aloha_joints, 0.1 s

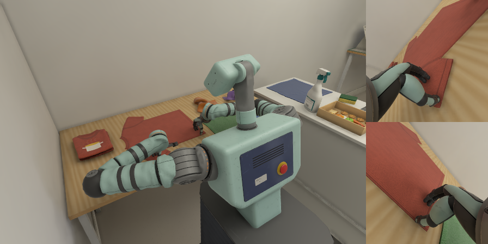R joints 74 45 -59 118 74 -114 117, 528 -77 795, 0 0 -100, 100 0 0, 36, tips 12 15 104, 18 64 105, 4 63 105. L joints 50 75 -43 142 70 -99 107, 448 219 795, 0 0 -100, -100 0 0, 43, tips 13 -11 104, 18 -67 105, 4 -67 105. Torso joints 131. Base. Camera -327 466 1523, 74 -39 -55, -48 -87 -4
[0.869, 1.309, -0.744, 2.482, 1.215, -1.736, 1.870, 0.54, 0.013, -0.011, 0.104, 0.018, -0.067, 0.105, 0.004, -0.067, 0.105, 1.294, 0.794, -1.028, 2.067, 1.283, -1.984, 2.048, 0.45, 0.012, 0.015, 0.104, 0.018, 0.064, 0.105, 0.004, 0.063, 0.105, 0.131, 0.000, 0.000, 0.000]

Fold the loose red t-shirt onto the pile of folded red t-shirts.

[0.863, 1.305, -0.747, 2.477, 1.203, -1.730, 1.865, 0.54, 0.012, -0.011, 0.104, 0.018, -0.067, 0.105, 0.004, -0.068, 0.105, 1.288, 0.792, -1.031, 2.067, 1.275, -1.980, 2.047, 0.45, 0.012, 0.015, 0.104, 0.018, 0.063, 0.105, 0.004, 0.064, 0.105, 0.131, 0.000, 0.000, 0.000]
